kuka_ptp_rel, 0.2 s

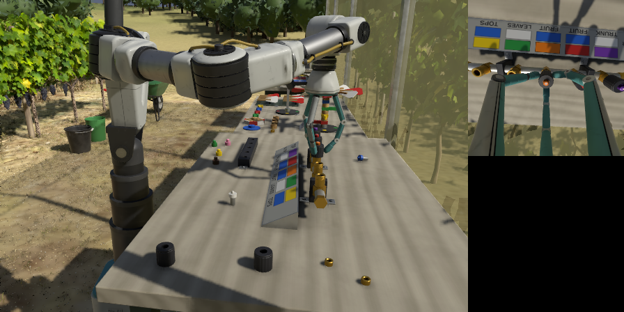R joints 87 49 -72 90 -95 103 166, 567 -228 98, 0 0 -100, 59 81 0, 30, tips 0 -22 198, 18 11 200, -18 11 199. Torso joints 303. Base. Camera 328 -1156 387, 2 95 -31, 100 -2 0

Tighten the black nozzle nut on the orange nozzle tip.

PTP_REL {A1 0.39, A2 -0.07, A3 -0.44, A4 0.06, A5 -0.14, A6 0.10, A7 -20.80}
GRIP(33.1)
SET_thumb({thumb_x 0.0, thumb_y -2.3, thumb_z -1.0})
SET_index({index_x 2.6, index_y 0.4, index_z -0.7})
SET_middle({middle_x -2.1, middle_y 0.8, middle_z -0.8})
